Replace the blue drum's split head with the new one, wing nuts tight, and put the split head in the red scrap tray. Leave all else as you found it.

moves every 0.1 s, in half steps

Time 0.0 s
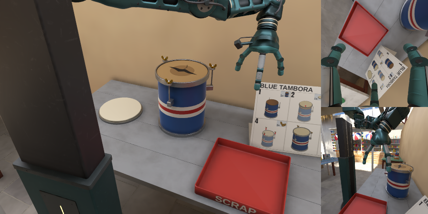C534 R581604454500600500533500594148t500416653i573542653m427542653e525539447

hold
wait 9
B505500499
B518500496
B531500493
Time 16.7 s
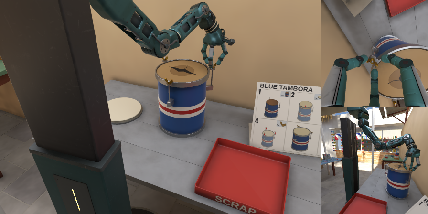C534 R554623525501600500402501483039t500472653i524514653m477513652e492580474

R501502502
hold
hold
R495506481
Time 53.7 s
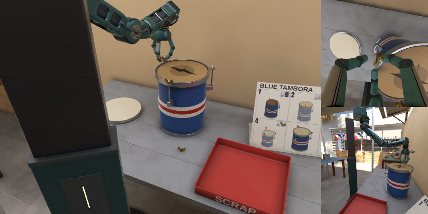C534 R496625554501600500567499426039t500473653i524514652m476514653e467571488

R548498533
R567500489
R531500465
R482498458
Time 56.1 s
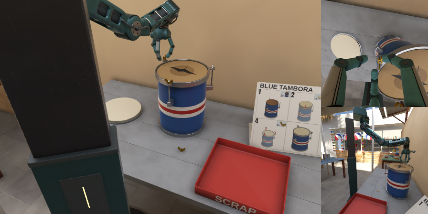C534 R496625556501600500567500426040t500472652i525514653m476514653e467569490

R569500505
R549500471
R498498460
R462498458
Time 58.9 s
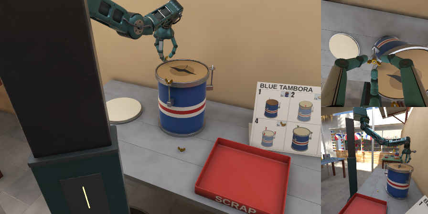C534 R500624553500600500567500426039t500473653i524514652m476514653e469567490

hold
hold
hold
hold
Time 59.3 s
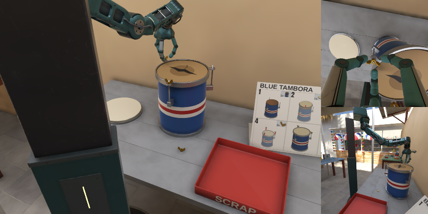C534 R500624553500600500567500426039t500473653i524514652m476514653e469567489

hold
hold
hold
hold
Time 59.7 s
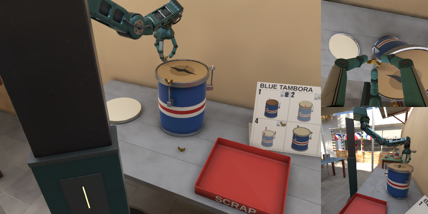C534 R500624553500600500567500426039t500473653i524514652m476514653e469567489

hold
hold
R496500500
hold
hold
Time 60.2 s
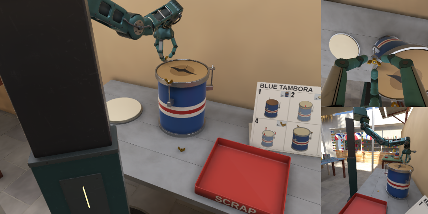C534 R499625553500600500567500426039t500473653i524514652m476514653e469568489

hold
R500502502500510500500
R500504502500520500500t500502500i499499500m502499500
R498504502500526500500t500504499i496498499m504497499
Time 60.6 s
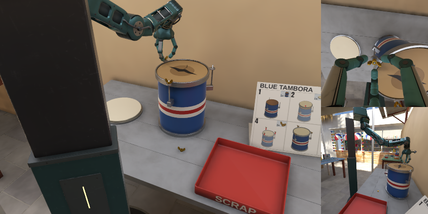C534 R500625554500600500563500423039t500473653i524514652m476514653e468569489

R498506500500526500500t500502500i499499500m502499500
R498504500500524500500t500503499i497498499m504498499
R498504500500518500500t500499500i500500501m499500500
R498502502500510500500
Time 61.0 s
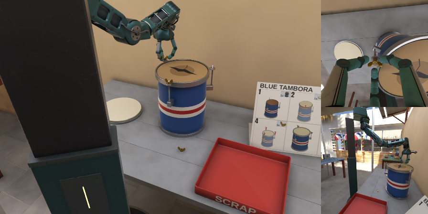C534 R499626554500600500547500412031t500476652i521512652m480512652e466572487

hold
hold
Rt500502500i497498499m502499500
Rt500504500i495497499m504498500
Rt500504500
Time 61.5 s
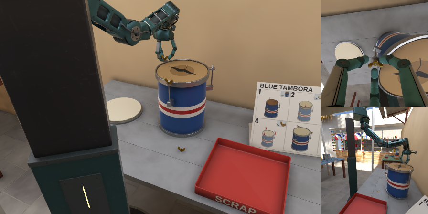C534 R499626554500600500546500411030t500476652i519511652m480512652e466572487

Rt500504500i496498500m504498500
Rt500504500i497498500m504498500
Rt500504500i497498500m504498500
Rt500504500i496498500m504498500
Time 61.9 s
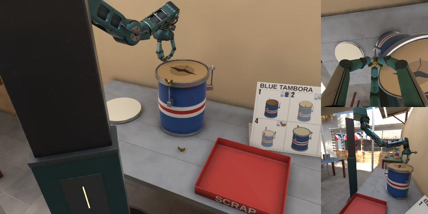C534 R499626554500600500546500411021t500481652i516509652m483510652e466572487

Rt500504500i496498500m504498500
R500500498t500504500i496498500m504498500
R500500498t500499500i501500500m504498500
Rt500501499i498499499m502499499
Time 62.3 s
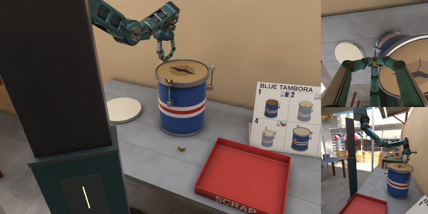C534 R499626554500600500546500411014t500484653i513508653m487507653e466572487

Rt500504498i494496497m505497497
Rt500507498i491495496m507496496
Rt500506498
Ri491495495m508495495
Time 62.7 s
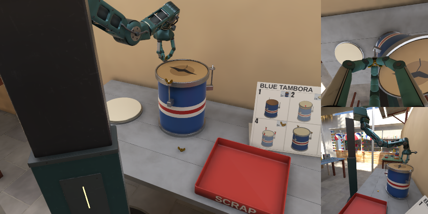C534 R499626554500600500546500411011t500487652i512507652m488507652e466572487

Rt500504498i490494495m510495495
Ri491495495m509495495
Ri490495495m510495495
Rt500505497i489494494m511494494
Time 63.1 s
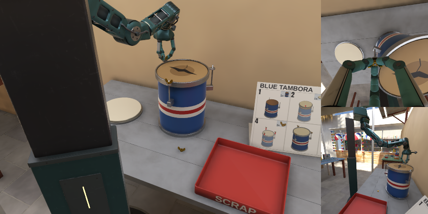C534 R499626554500600500546500411010t500488651i512507652m488507652e466572487

R498498498m511494494
R498494498i489494494m511494494
R498488498t500504498i489494494m511494494
R498480498i489494494m511494494
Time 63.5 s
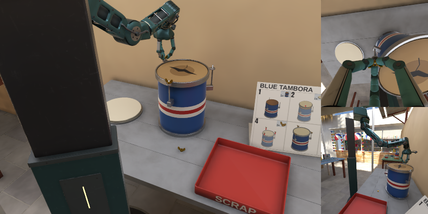C534 R499625554500600500546500411010t500488651i512507652m488507652e466572487

R498472498i489495494m511495494
R492460499t500502499i490496495m510495495
R482458502498500498500t500501500i492497496m508497496
R456500504495500494500i492497496m508497496
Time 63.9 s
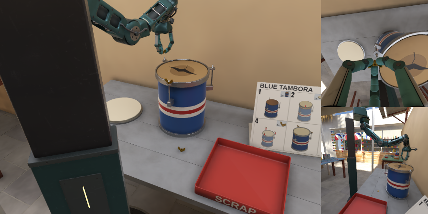C534 R496617554501600499546499411010t500487651i512507652m488507652e465572488

R432550505491500493500i492497496m509496495
R421578498491500493500t500502499i492497496m510496495
R425582492495500494500i492498496m509496495
R430586479498500496500i492498496m509496495
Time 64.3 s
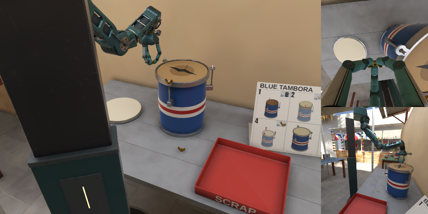C534 R482631554505600494546492411010t500487651i512507652m488507652e454581485

R438586468i492498496m509497495
R448588461502500500500i492498497m509497496
R455590454504500502500i492498497m509496496
R460590446504500504500i492498497m510496496
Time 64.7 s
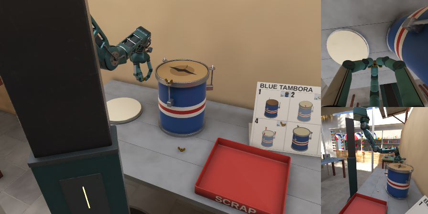C534 R470653544506600495546493411011t500488651i512507652m487507652e445591474

R466588441506502503500i492498496m510496495
R471588437506504503500i492498496m510496495
R475588434505504506500t500501500i492498496m510496495
R481584432505504506500i492498496m510496495
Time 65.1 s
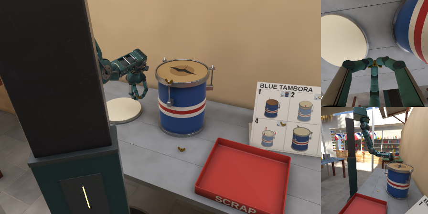C534 R464672531502600499544498410011t500487651i512507652m488507652e439598461

R485582429505506506500i492498496m510496495
R484582425502508504500i492498496m510496495
R485580427502508502500i492498497m510496495
R488578437500508500500i492499497m510496495
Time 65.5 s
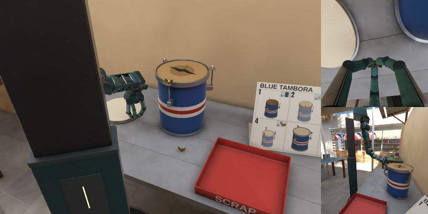C534 R460689515500600501538501408011t500487652i512507652m488507652e435601451

R491574453500506500500i492499497m510496495
R495562472t500502499i491498496m511496495
R499548488t500503498i490498495m512496494
R500534498t500504498i489497495m513495493
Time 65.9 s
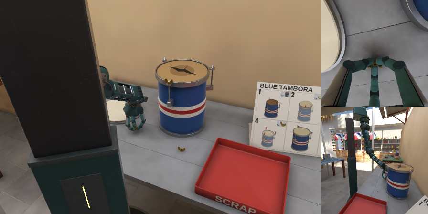C534 R460702510500600501537501407010t500488651i512507652m488507652e437600452

R500522500498502500500t500501500i491499497m511496495
R500510500i492499496m510497495
Ri492499497m509497496
Rt500502499i491499496m510496495
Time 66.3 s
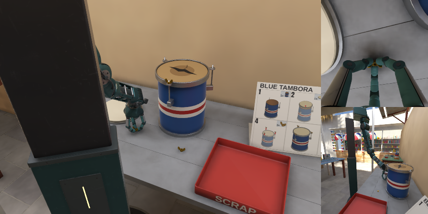C534 R460703510500600500536500407010t500487652i512507652m488507652e439599455

Rt500503498i489498495m511496494
R500500502t500504498i488497495m513495494
Ri489498495m513495494
Ri489498495m513495494
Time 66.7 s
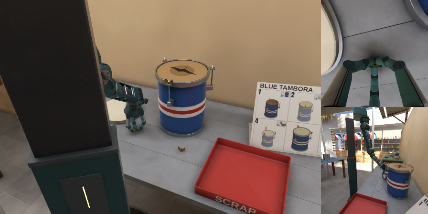C534 R460703510500600500536500407010t500488651i511507652m488507652e439599455

R500500500t500503499i488498495m513495494
Rt500502499i490498496m511496495
Rt500501499i496499498m505498498
Rt500500499i501500500m499500500
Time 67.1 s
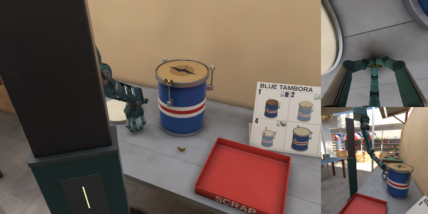C534 R460703510500600500536500407011t500487651i512507652m487507652e439599455

Rt500499500
hold
R498502498i501500500m499500500
Rt500497500i503501500m498501500
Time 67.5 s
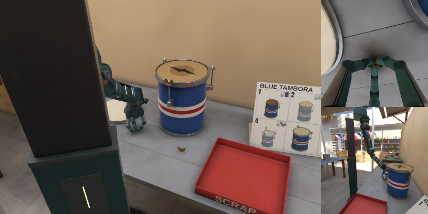C534 R460703510500600500536500407013t500487651i513507652m486508652e439599455

Rt500493501i506503500m495503500
R498502498t500492501i507504500m494504500
Rt500495501i507504501m493504501
Rt500495501i506504501m494504501
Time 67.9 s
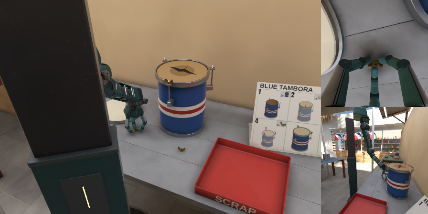C534 R459703510500600500536500407024t500481651i518510651m482511651e439599455

Rt500493501i508504501m492504501
Rt500493501i507504501
R500500500t500490501i509505501m491505501
Rt500491501i508504501
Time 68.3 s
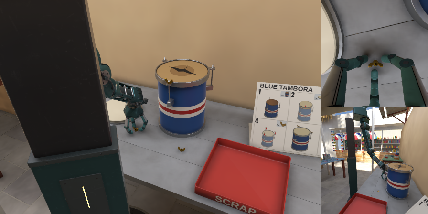C534 R459703510500600500536500407042t500472652i525515652m474515652e439599455

R500496500t500491501i508504501m493504501
R500492500t500495501i505503501m496502501
R500484500t500505499i495497499m505497499
R500478500t500517495i481489493m519489493
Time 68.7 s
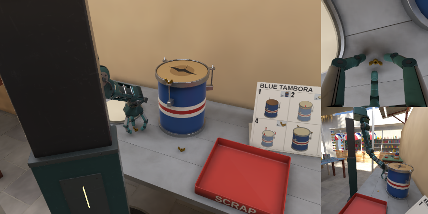C534 R459701510500600500536500407047t500469653i528516652m472516652e437600453

R500474500t500504500i497498500m504498500
R500472500t500498501i501501501
R500480500
R500492500
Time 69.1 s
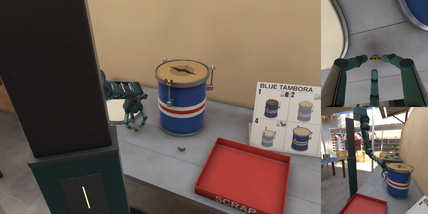C534 R459696510500600500536500407041t500471652i525514652m475514653e434601449

hold
hold
hold
R502484500
R502464504m501500500
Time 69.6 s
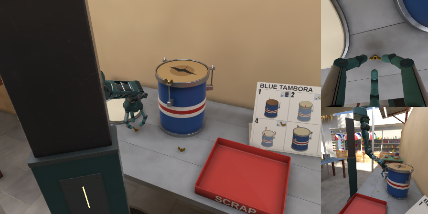C534 R460694510500600500536500407042t500471653i525514652m474515653e434601448

R504440522500502500500
R506422540498506500500t500501500i499499501m502499500
R507412552496508500500t500504499i496498499m505497498
R508408556496510498500t500502500i499499500m502499500
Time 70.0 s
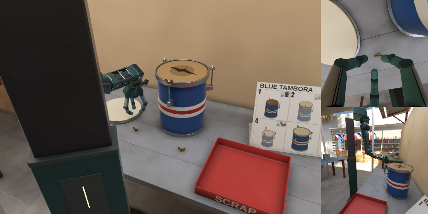C534 R461677518500600499532499405036t500473652i523513652m477513652e433601448

R505406552496512498500t500503499i496498498m505497498
R503406548498514498500t500507497i491495496m510494496
R503404546498514498500t500501500i499500500m501500500
R504404544498512498500t500506498i493496497m507496497
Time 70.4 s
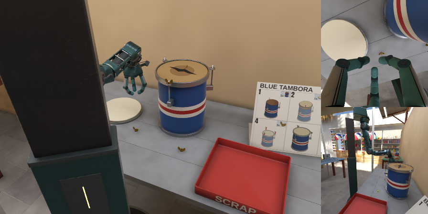C534 R462656528501600497522497403026t500477651i519511650m483510650e434600454

R510402543498510496500t500498502i503502503m497502503
R516404543498508496500t500502500i498499500m503498500
R521406544498506498500t500512495i485492493m515491492
R524406542498504500500t500502501i499499501m500500501
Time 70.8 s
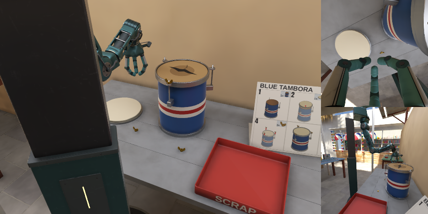C534 R465636538503600495517495402009t500485649i511506648m491505647e438597464

R528404539t500503500i496498499m504498499
R530404537500504502500t500506498i492496497m508496497
R525414530502504502500t500498501i503502502m497502502
R521426524502504502500t500502500i498499500m502499500
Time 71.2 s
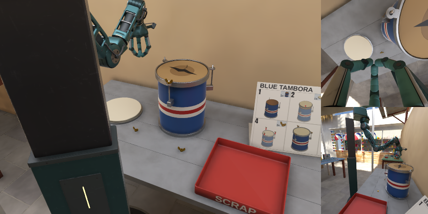C534 R471616545502600496514496401008t500485650i510506649m491505649e445590476

R516444516t500494504i508505505m491505505
R511460511500502502500i505503503
R506480503
R502492502m497502501
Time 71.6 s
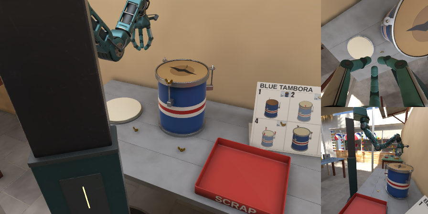C534 R473609547501600496513496401019t500482653i515509652m485509653e449586482

hold
hold
hold
B493500497
B481500492
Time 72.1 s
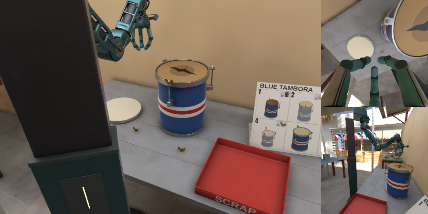C534 R473609547501600496513496401020t500481653i516509652m484509653e449585481

B467500485
B455501478
R504494485 B446502474
B439502473
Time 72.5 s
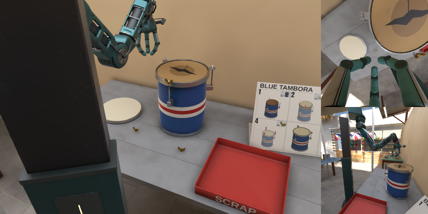C534 R483609527501600496508496400020t500481653i516509652m484509653e455585462

B437502474
B437502474
B441502475
B447502478
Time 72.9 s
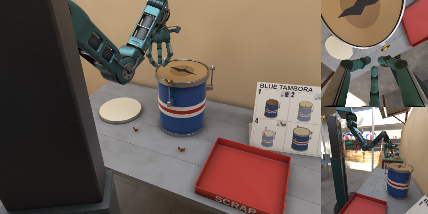C534 R496609495500600497500497400020t500481653i516509652m484509653e463586434

B457501483
B467501488
B481501493
hold
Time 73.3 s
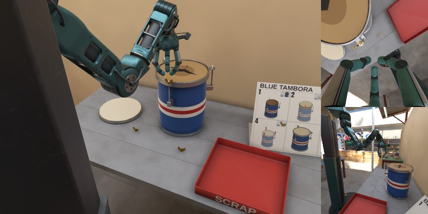C534 R502609477500600497496497400020t500481653i516509652m484509653e467586418

hold
R503512524500506500500 B500500500
R505518534502514501500
R508524543504522501500
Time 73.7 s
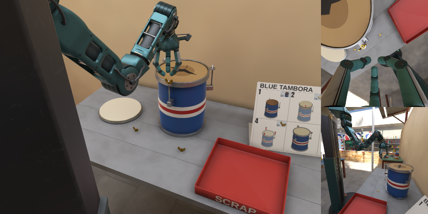C534 R502611481500600497493497400020t500481653i516509652m484509653e467585419

R511528553504526499500
R508528550503520497500
R504520536503512497500
R502510520504506499500
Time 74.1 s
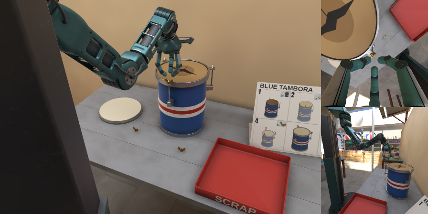C534 R504616490500600499478499403020t500481653i516509652m484509653e466583423

hold
hold
R499498496500500500500
R499500498
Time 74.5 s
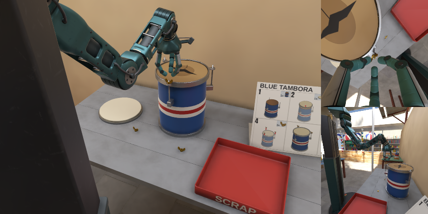C534 R504617491500600500476500403020t500481653i516509652m484509653e466583423

hold
hold
hold
hold
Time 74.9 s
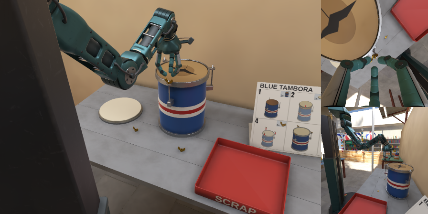C534 R504617492500600500476500403020t500481653i516509652m484509653e466583423

hold
hold
R490512501
R481524499500498500500
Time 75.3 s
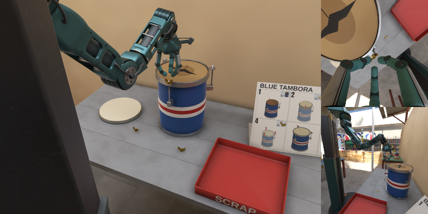C534 R504618492500600500476500403020t500481653i516509652m484509653e466583423

R483534499
R492534500
R496528499
R498518501
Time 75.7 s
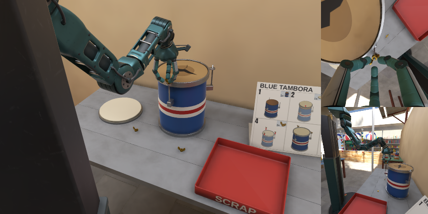C534 R501624491500600500477500403020t500481653i516509652m484509653e463585421

hold
hold
hold
R501500498499486498500
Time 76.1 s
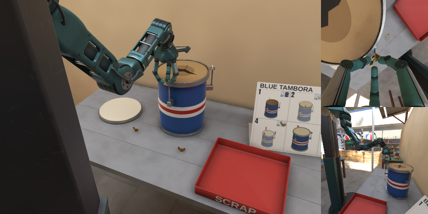C534 R501626491500600500477500403020t500481653i516509652m484509653e463585420

R501500498499472498500
R501500498500468500500
R501500498501468502500
R503498497500468500500
